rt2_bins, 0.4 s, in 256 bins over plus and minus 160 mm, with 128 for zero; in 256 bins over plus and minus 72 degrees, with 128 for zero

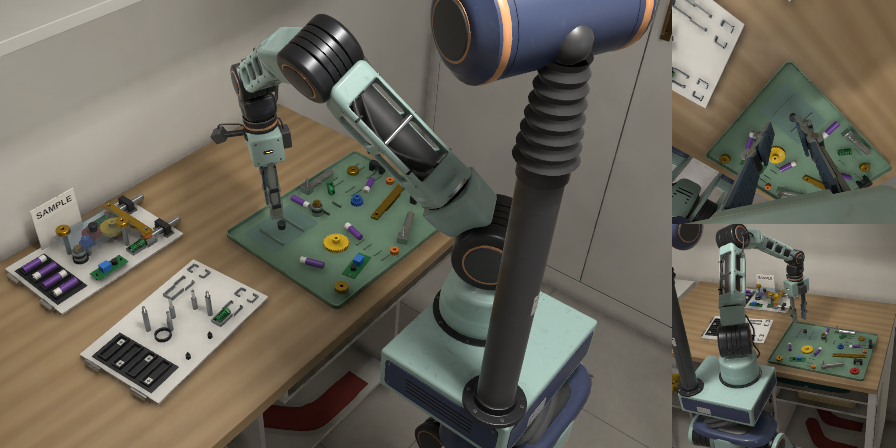R 540 -49 102, -5 -6 -100, 84 -55 -1, 38. Base. Camera -357 794 1068, 50 -58 -64, -75 -66 0

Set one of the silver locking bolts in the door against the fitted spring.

0 161 41 118 128 128 170 185 128 128 128
